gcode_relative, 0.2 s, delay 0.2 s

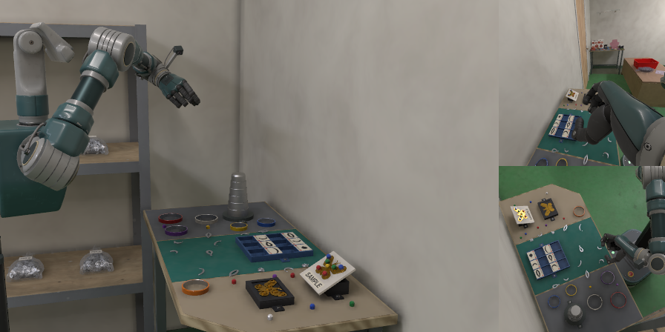R 527 48 408, 61 -37 -70, -34 -92 20, 18, tips 17 24 107, 17 70 107, 7 43 74, -9 40 66, -21 39 60. Base. Camera -127 -1411 573, 48 85 -22, 87 -49 1

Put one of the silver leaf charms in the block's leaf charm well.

G91 G1 X5.8 Y3.0 Z-21.8 A7.0 B0.6 C-0.4 S17.9
